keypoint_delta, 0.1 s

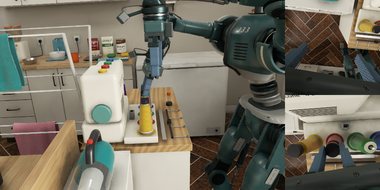R -8 316 933, -31 95 -5, -17 0 99, 30. L 32 152 663, 0 100 0, 14 0 99, 110. Base. Camera 480, -2 33 94, 100 5 0

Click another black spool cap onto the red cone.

R500497500495500530505500470 L500499500 B500500500
